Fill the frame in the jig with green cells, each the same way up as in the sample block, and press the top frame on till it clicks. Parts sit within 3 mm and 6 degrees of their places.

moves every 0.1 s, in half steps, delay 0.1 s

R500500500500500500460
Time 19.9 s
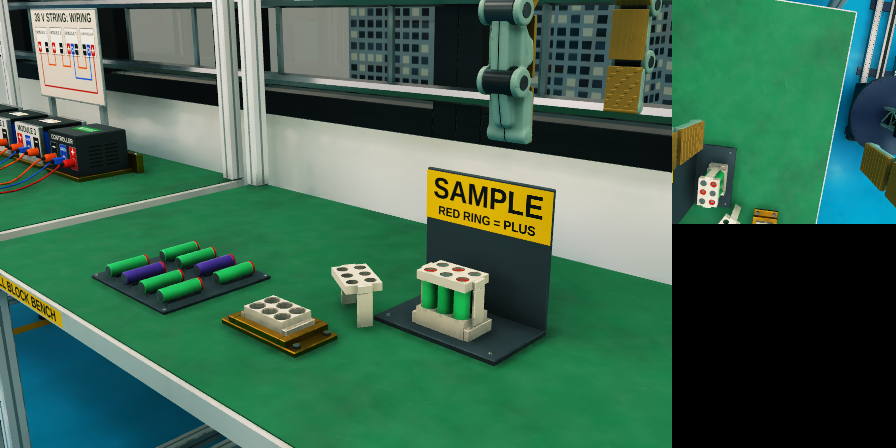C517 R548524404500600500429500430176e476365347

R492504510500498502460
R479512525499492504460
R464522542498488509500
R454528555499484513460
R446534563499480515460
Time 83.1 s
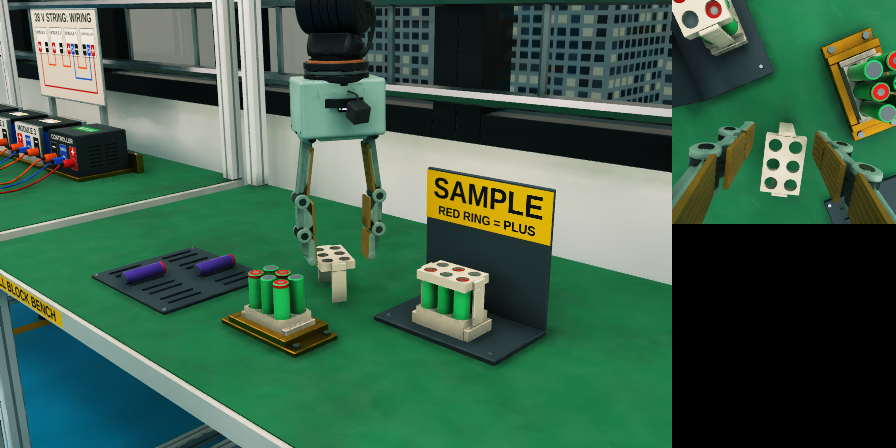C517 R498584505500600499403500475074e467419426

R500526500
R500514500
R500506500
hold
hold
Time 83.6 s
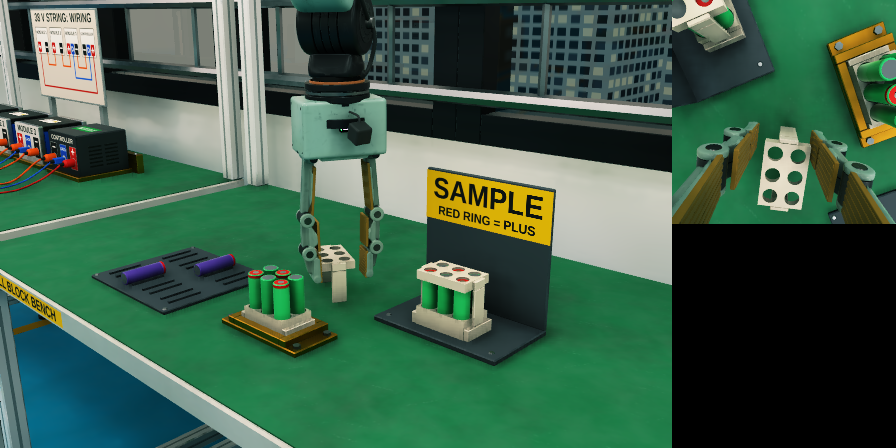C517 R498589505500600500403500474064e467421428

R500500500500500500482
hold
hold
hold
hold
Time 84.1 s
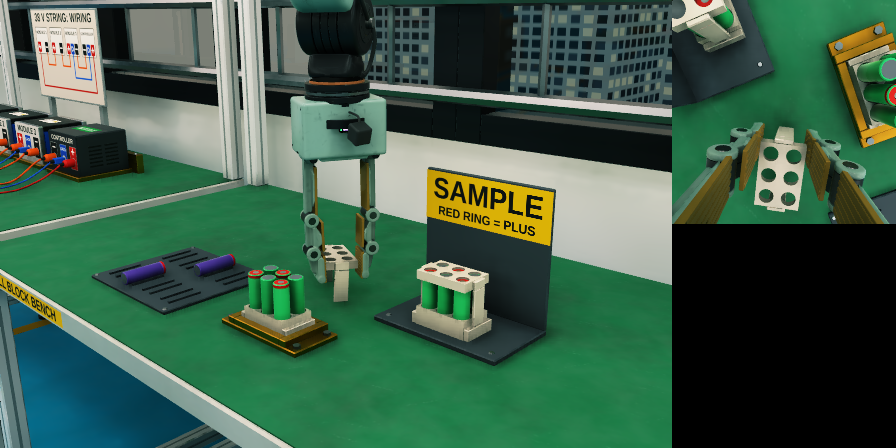C517 R498589505500600500403500474050e467421427

R500500500500500500494
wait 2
R500488500
R497474497
R489456486500492500500
R478444472498482500500
R466432456498476500500
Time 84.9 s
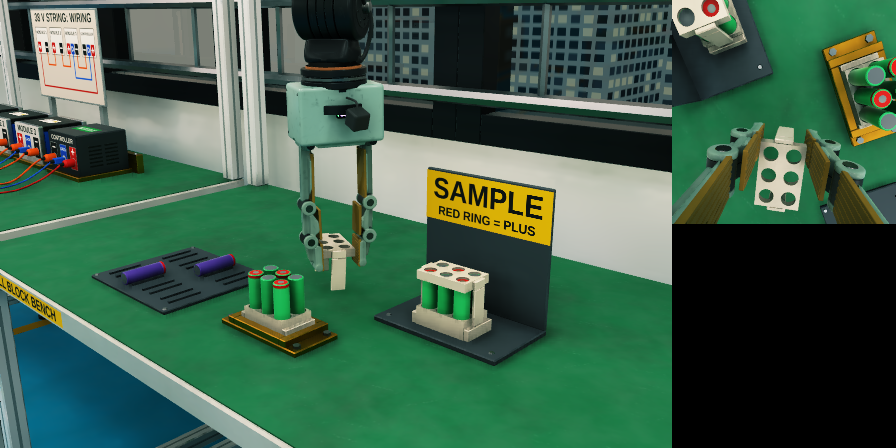C517 R496581502501600501405501468050e465414423

R456428446496470501500
R448432439497468503500
R446442438495466503500
R449462441495466503500
R454484448497470503500
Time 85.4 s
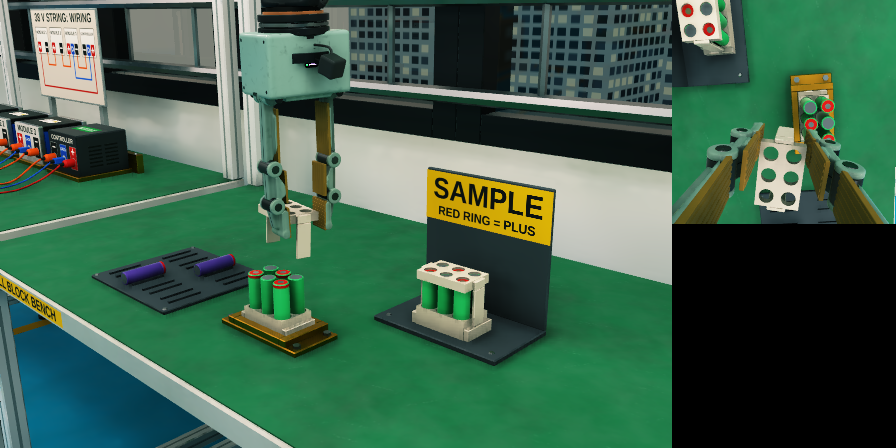C517 R483564486501600501419501441050e455394409

R465508458497476503500
R473522469498480502500
R486518484
R495506495498498500500
R500500500
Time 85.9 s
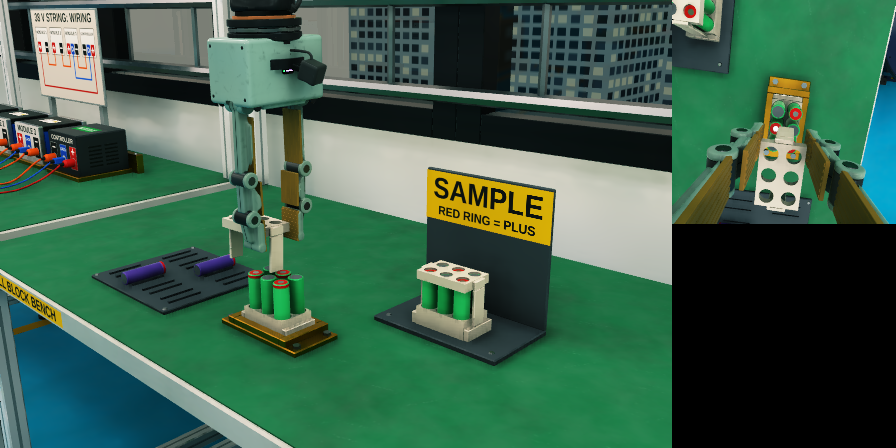C517 R477567479500600500429500430050e453392407

hold
R502500500502500500490
R507508492505502495500
R511518485507504492500
R508532488
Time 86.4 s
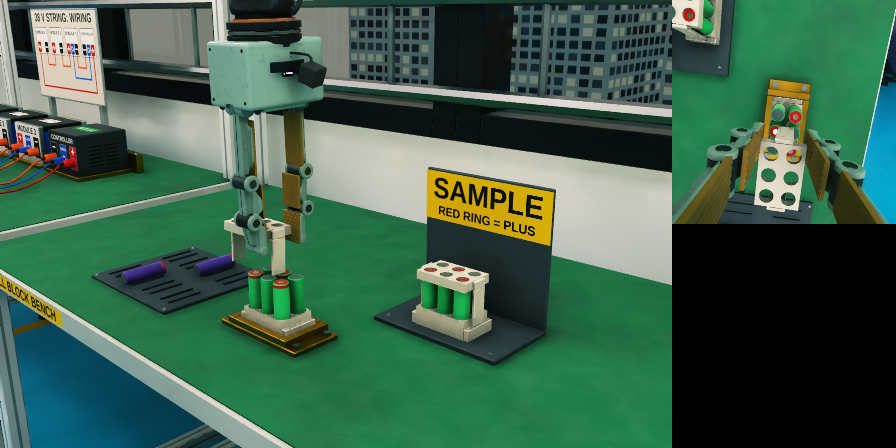C517 R478569477503600502428504431050e453392407

R503540497502502498500
R500546502500500498500
R500544500
R500536500
R500528498
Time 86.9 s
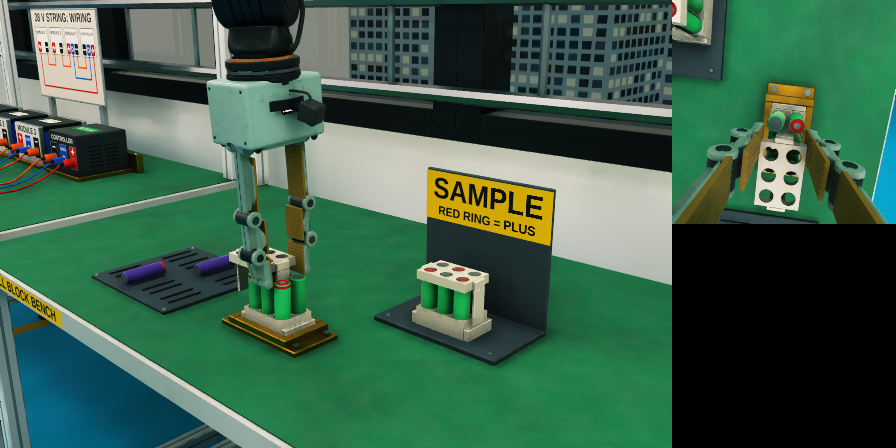C517 R478581477504600503427505431050e455398413

R500524498
R502532500
R502542500
R502552498
R503554495
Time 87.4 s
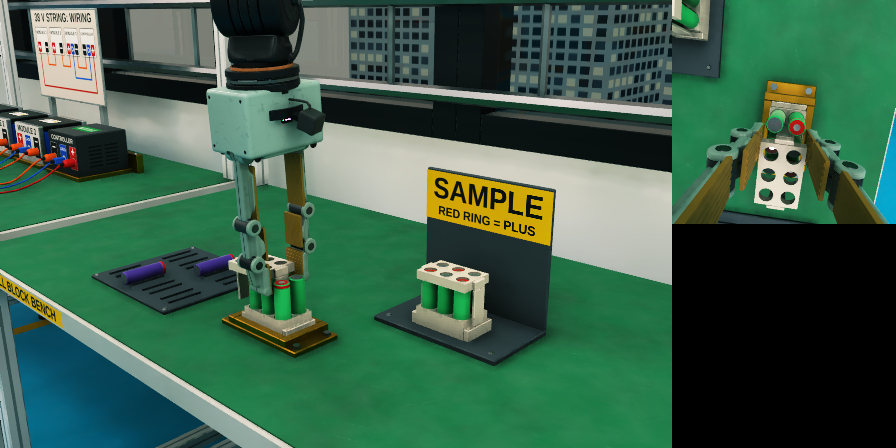C517 R478582478503600504428505431051e455399414

R500498502500500500500
hold
R500486502498498498500
hold
R498492500
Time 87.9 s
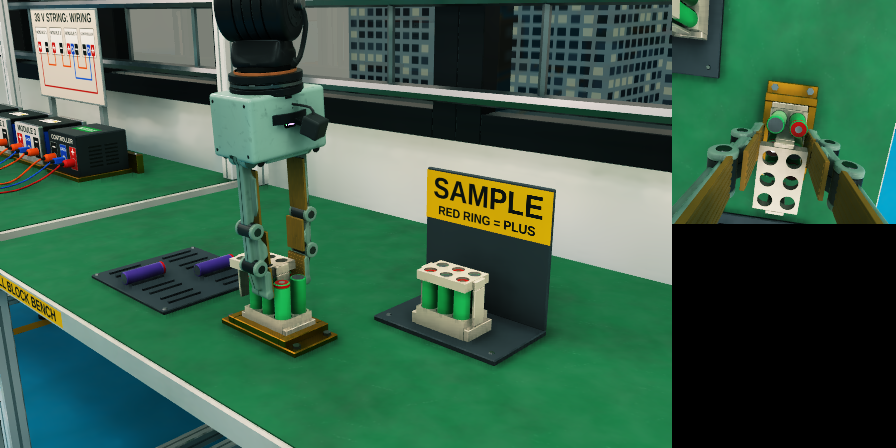C517 R478581478503600504428505431050e455399413

hold
hold
hold
hold
R500498498503500503504
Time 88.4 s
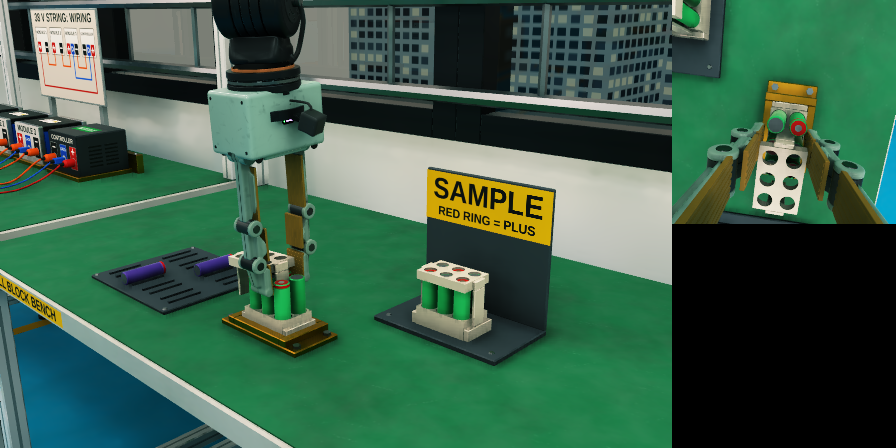C517 R478582478503600503428505431050e455399413

R500496498505500505500
R499492496506500507500
R499490496506498507500
R502494498
hold
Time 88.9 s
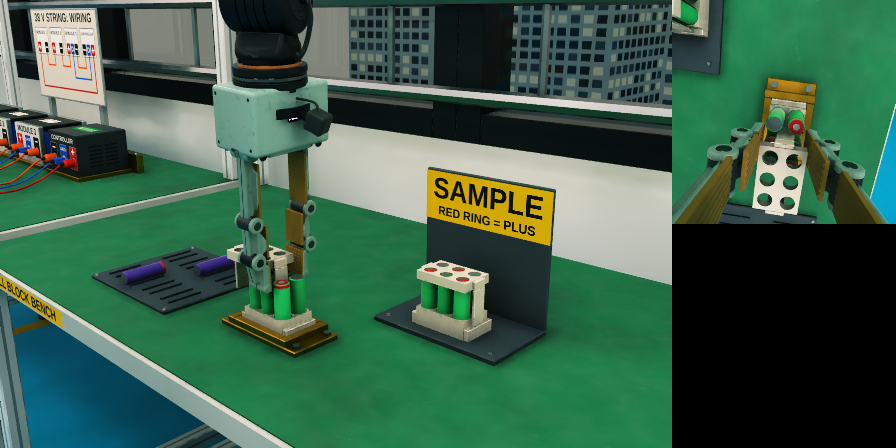C517 R478580477499600508429505430050e457396410

hold
hold
hold
hold
R498500498
hold
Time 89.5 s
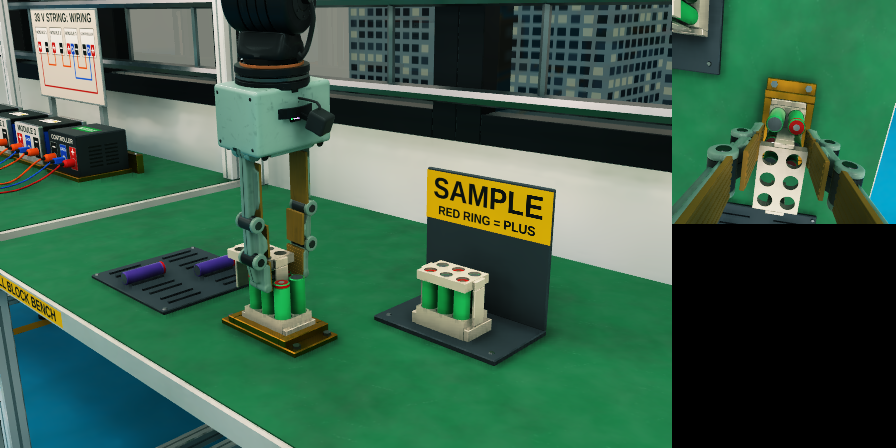C517 R478580477499600508429504430050e457397410

hold
hold
R500492502
R503484503
R502474502
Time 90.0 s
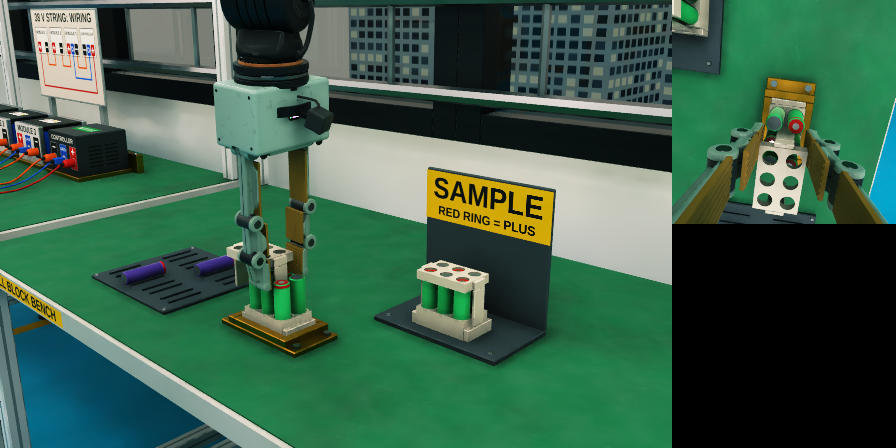C517 R478578477499600508428505430050e457396410

R502466502
R500460500
R500462498
R507476492
R515488485
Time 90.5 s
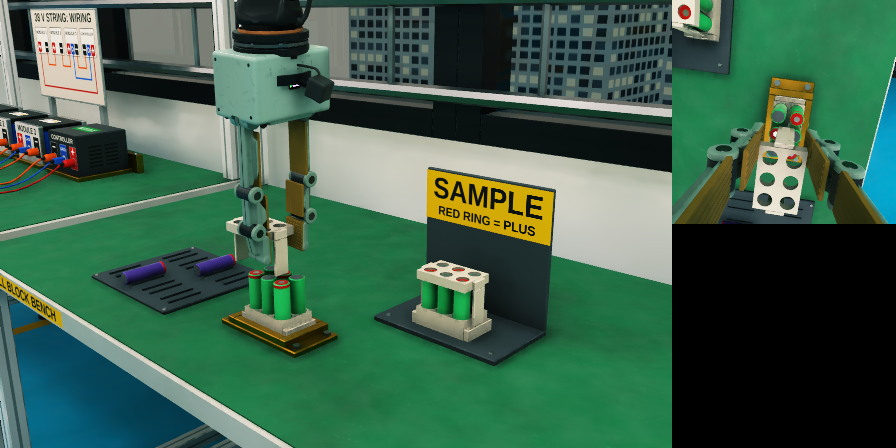C517 R479569477499600508428505430050e455390404

R524502479
R526506476
R517504484
hold
hold
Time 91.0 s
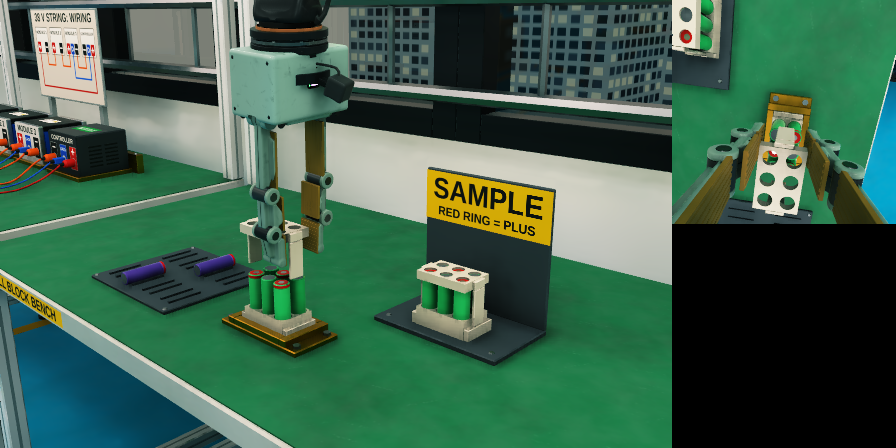C517 R484570472498600508428504430050e459389402

hold
R500510500
R500522498
R500534500
R500540500
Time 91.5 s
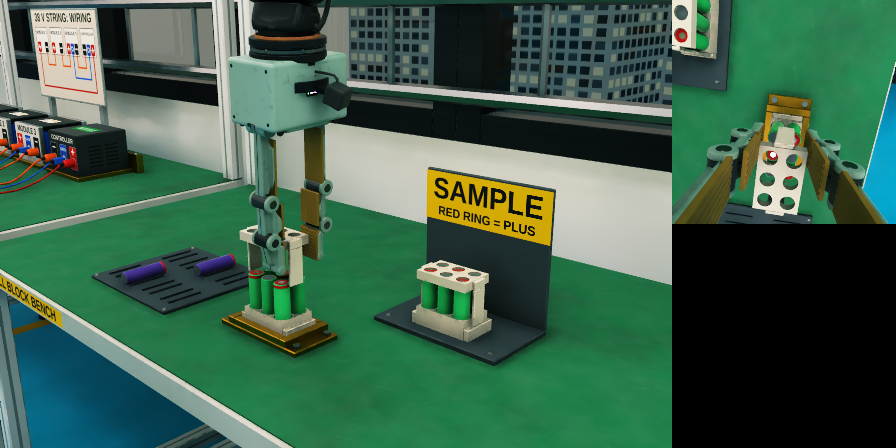C517 R483574472499600507429504430050e460392405

R500544500
R500542500
R500534500
R500526500
R500520500
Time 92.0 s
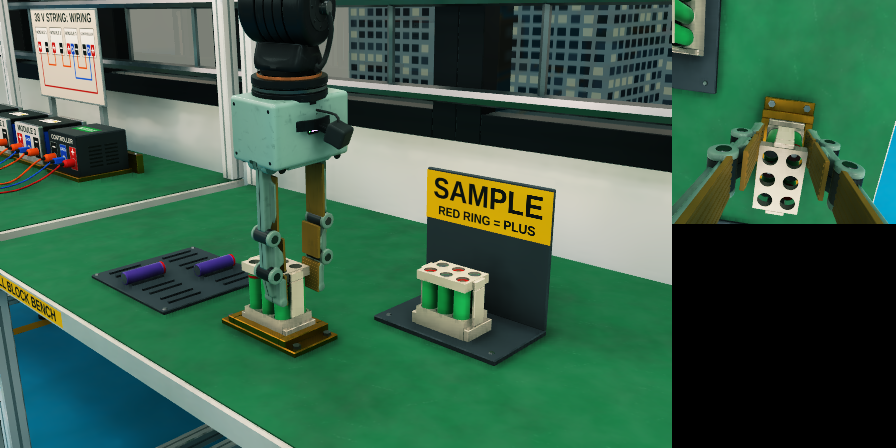C517 R483583473498600507429504430050e462398410

R502520500
hold
R502520500
hold
hold
R503510497
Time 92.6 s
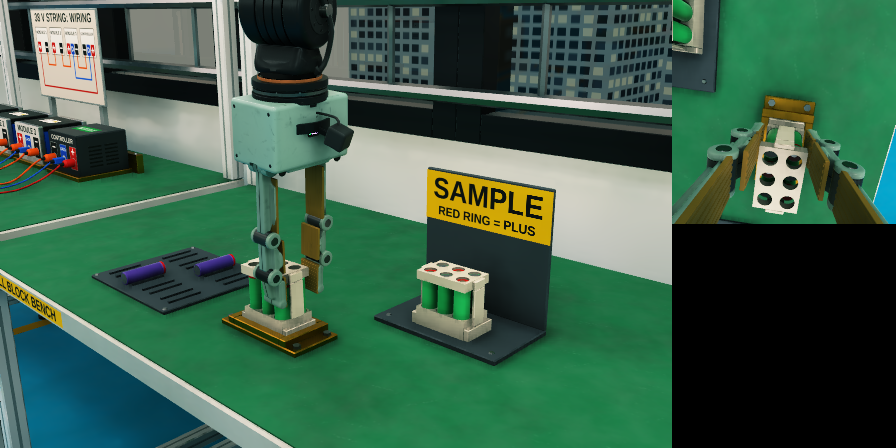C517 R483584473498600508429504430050e462398410

R503502497
hold
hold
hold
hold
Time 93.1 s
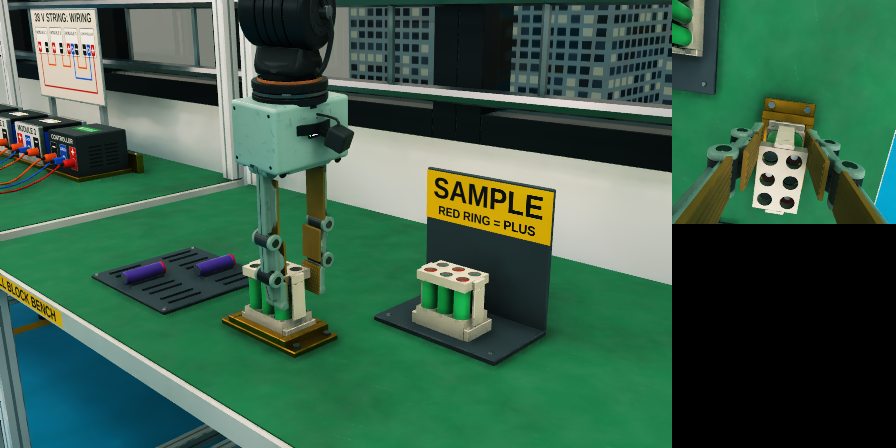C517 R484584472499600508428504430050e462398410

R500498500
hold
R502496500
hold
hold
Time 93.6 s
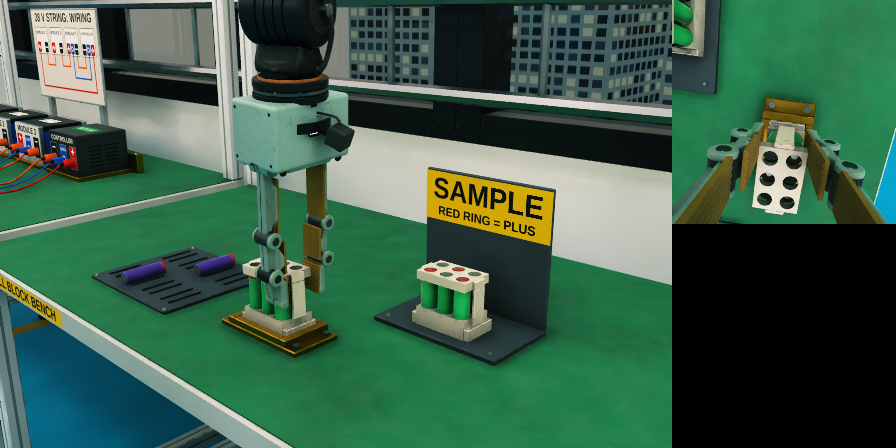C517 R484583472499600508429504430050e462398410

R500500500
hold
hold
R500500500502500502500
R500500500503500503500
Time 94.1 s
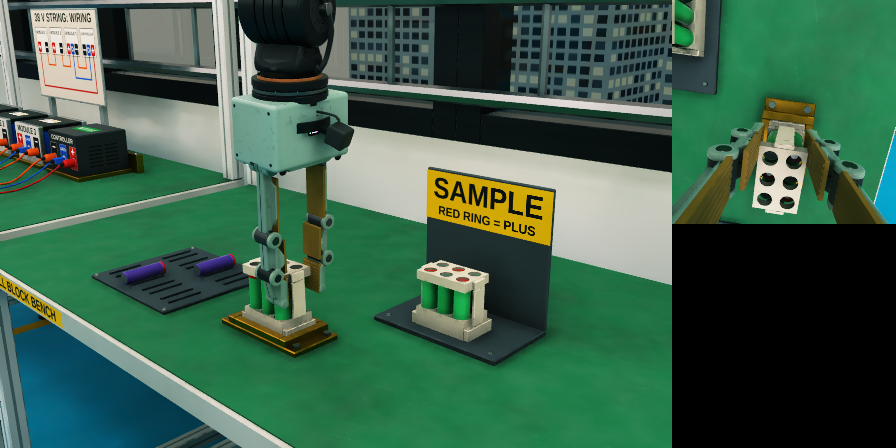C517 R484583472499600508428505430050e462398410

R500502500
R500506500501500504500
R500508500
R500508500
R500506500
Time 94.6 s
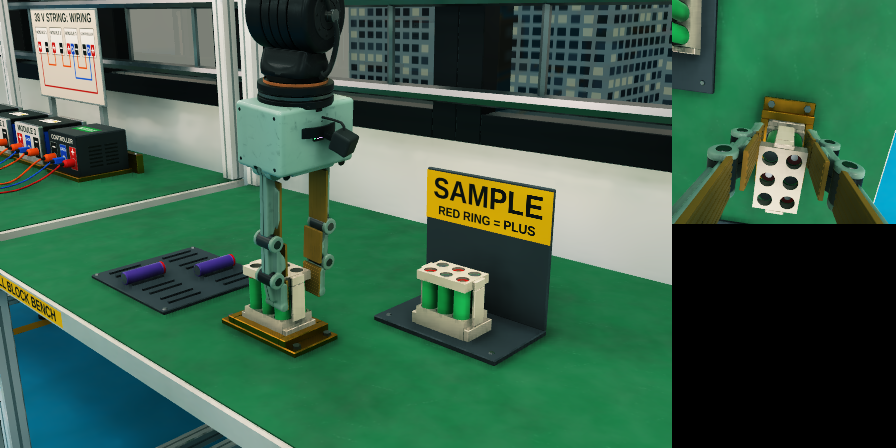C517 R484585472496600509428503430050e464399410

R500506500
R500504500
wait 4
R500502502
hold
hold
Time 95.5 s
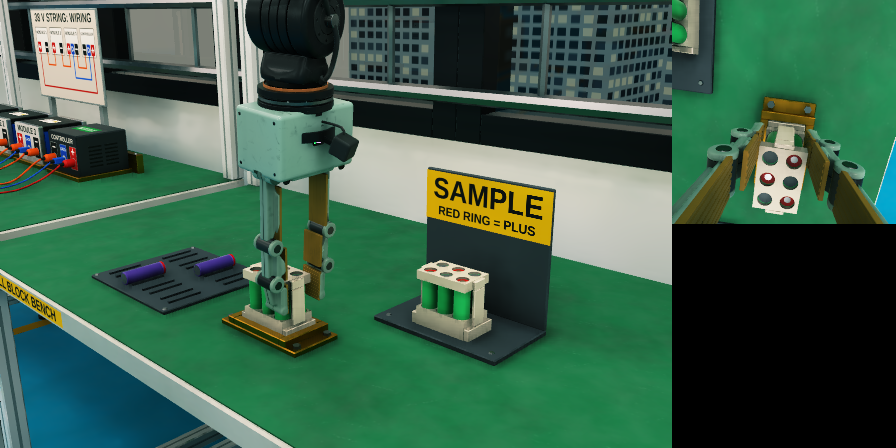C517 R484586472496600509429503430050e464399411

R500502500500500500514
hold
hold
hold
hold
R500500500
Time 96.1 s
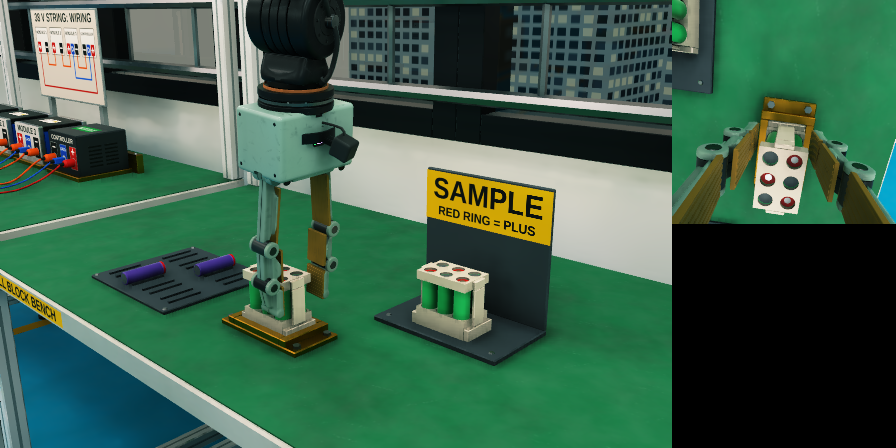C517 R484586472496600509429504430064e464400411

R493498508498500498500
R480494521493500497500
R469490529489500496500
R468490531489500494500
R476492523491500494500
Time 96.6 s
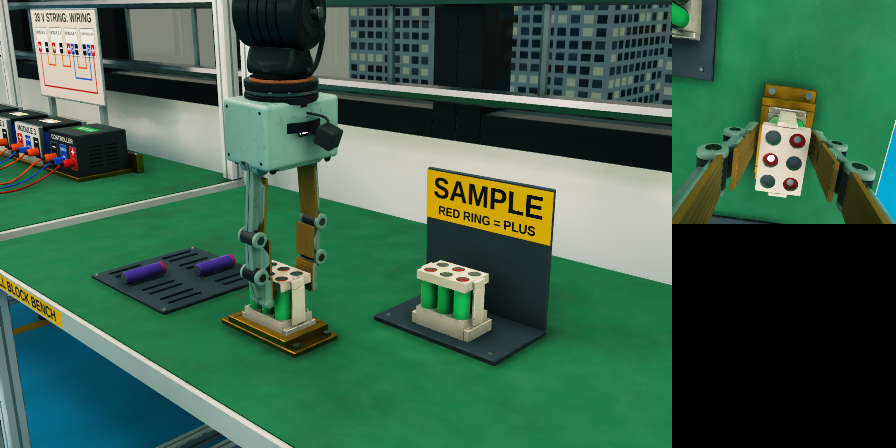C517 R478584478499600502429501430064e458401415

R490496510495500497500
hold
hold
R500500500500500502476
hold
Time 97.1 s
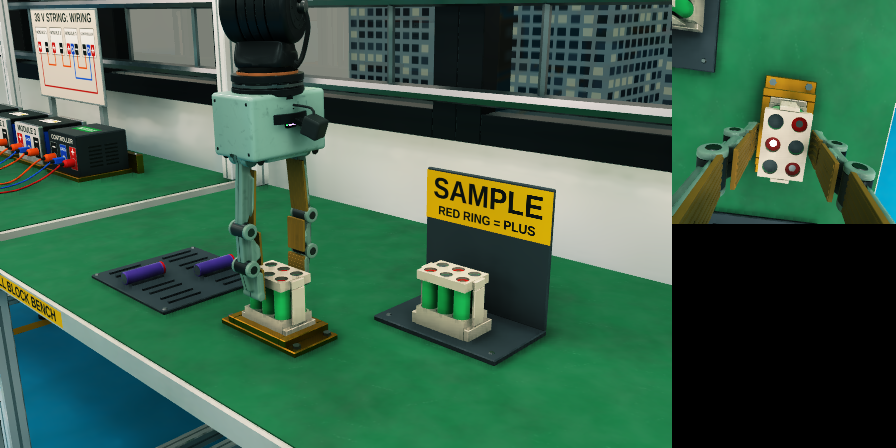C517 R477583479500600500428500430064e456402416

R500500500500500500500
hold
hold
hold
hold
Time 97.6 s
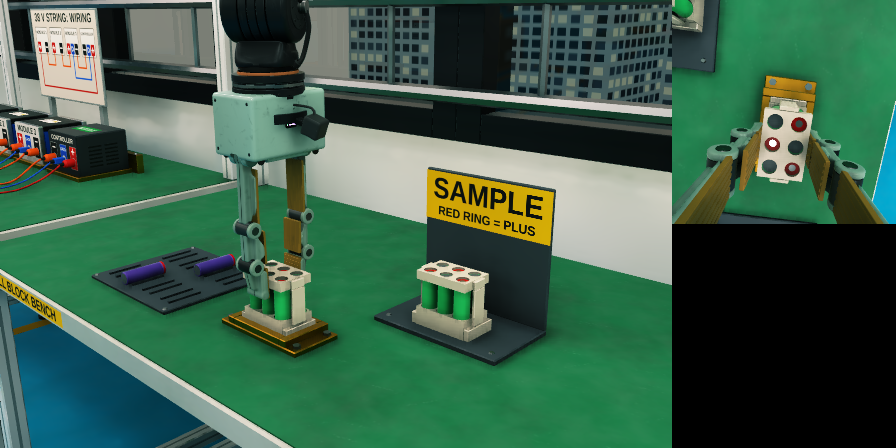C517 R477583479500600500428500430050e456402416

hold
R500506500
R500514502
R500524502
R500534500
R500536500
hold
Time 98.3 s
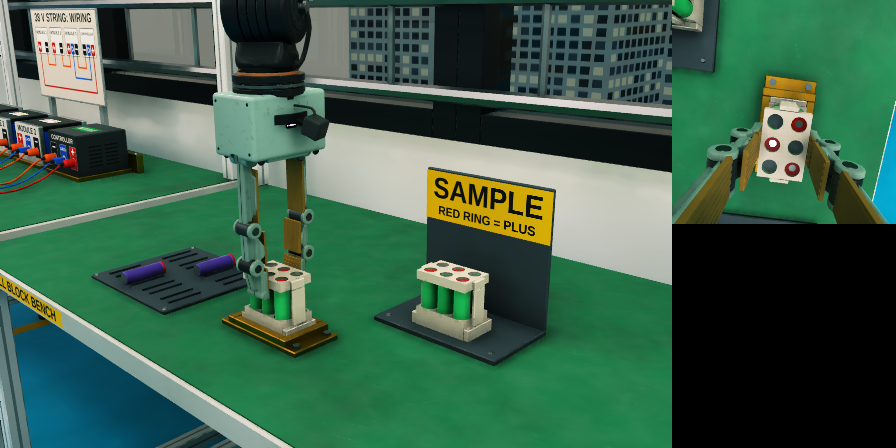C517 R477584479500600500428500430050e456402416

hold
R500520502500500500504
R500506502
R500498502
R500492502
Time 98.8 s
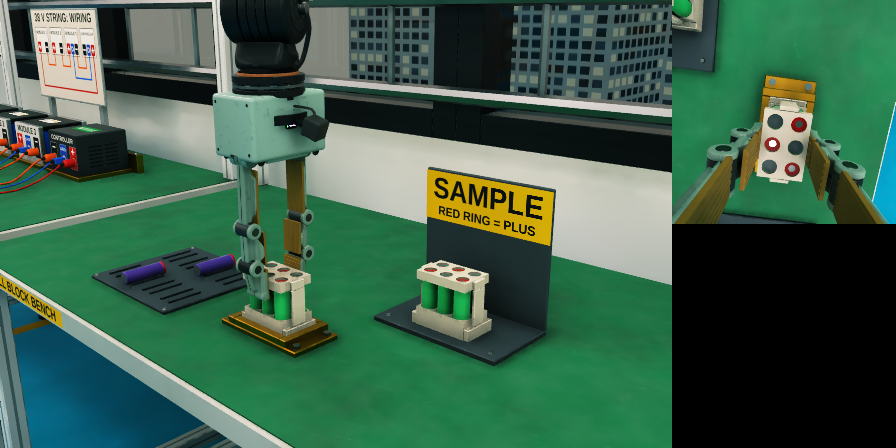C517 R477584479500600500428500430050e456402416

R500490502
hold
hold
hold
R500502500
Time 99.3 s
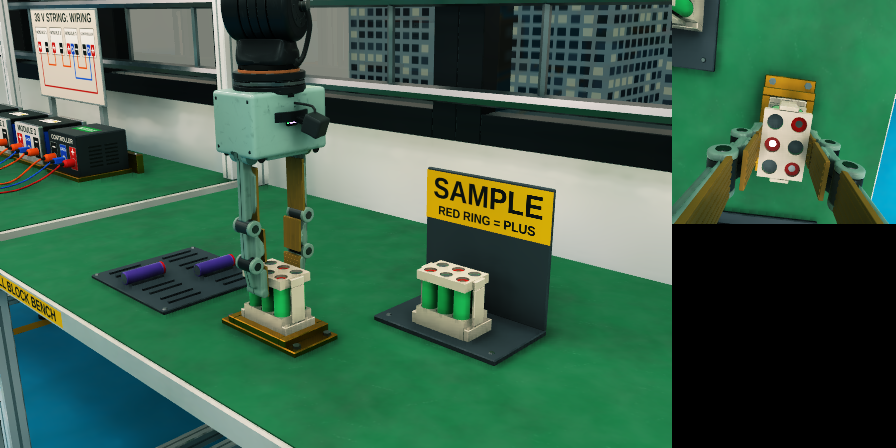C517 R477583479499600500428499430050e456401416

R500506500500500500513
R500506500
hold
hold
R500498500500500500510
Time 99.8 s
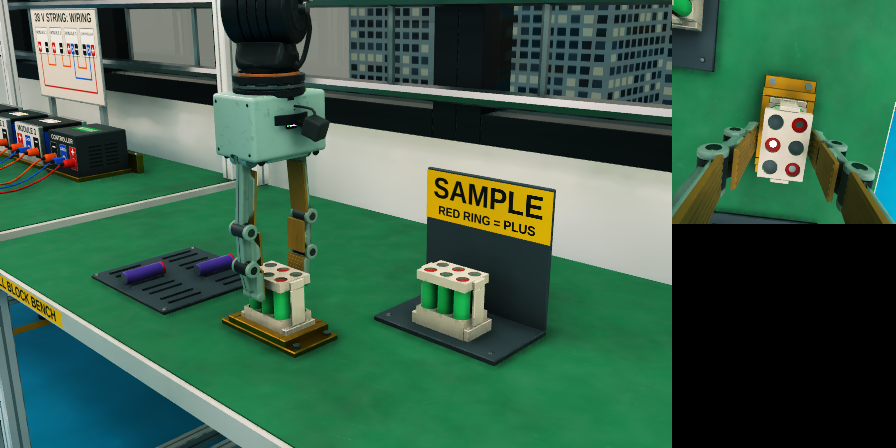C517 R477584479500600500428500430064e456402416

R500482500
R500462500500500500507
R500436500
R500418500500500500500
R500406500
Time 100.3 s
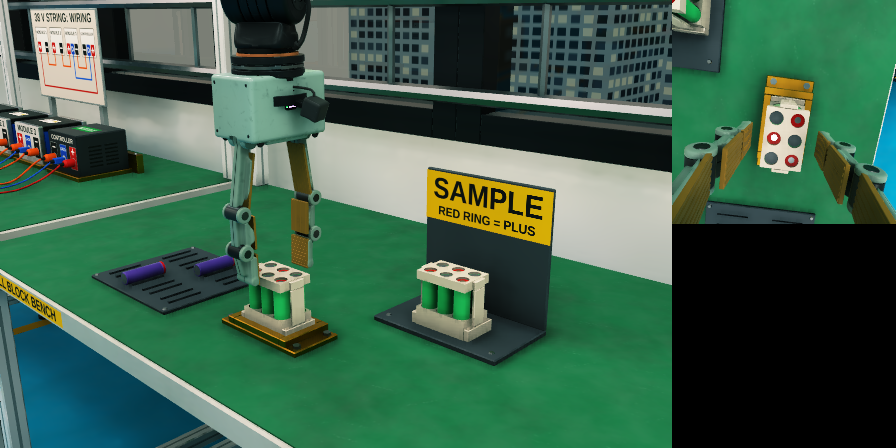C517 R477573479500600500428500430079e454394409

R500406500
R500422500
R500442500
R500472500
hold
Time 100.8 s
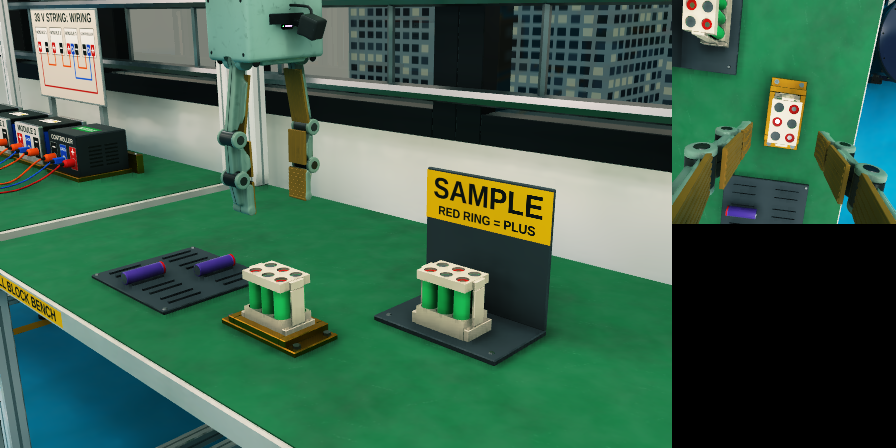C517 R477552479500600501428501430079e451385399

R500502502
hold
R500500500
hold
hold
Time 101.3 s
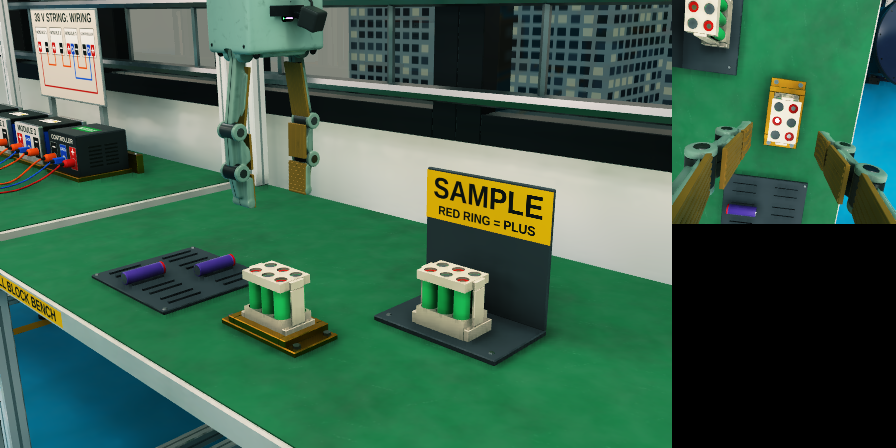C517 R477552479500600500428500430079e451385400

hold
hold
hold
hold
hold
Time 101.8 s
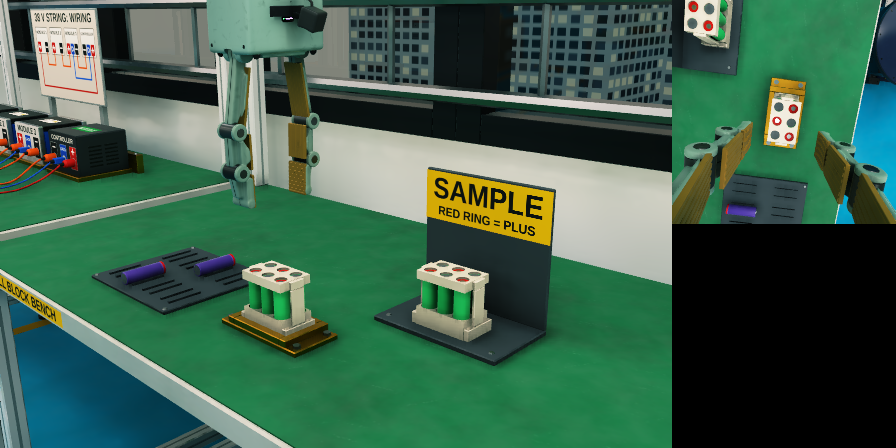C517 R477552479500600500428500430079e451385400

done
